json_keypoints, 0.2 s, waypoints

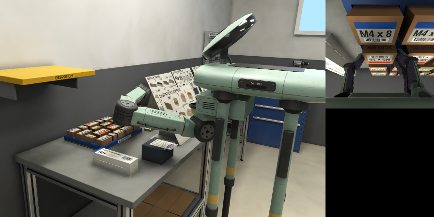R 757 -105 55, 53 0 -85, 0 100 0, 80. Base. Camera -152 1085 553, 46 -85 -26, -87 -49 4
{"arm": {"points": [693.4, -105.5, 157.1, 757.1, -155.1, 55.3, 757.3, -55.5, 55.6]}, "base": [0.0, 0.0, 0.000]}

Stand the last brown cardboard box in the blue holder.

{"arm": {"points": [693.4, -105.5, 165.1, 757.1, -155.1, 63.3, 757.3, -55.5, 63.6]}, "base": [0.0, 0.1, 0.000]}
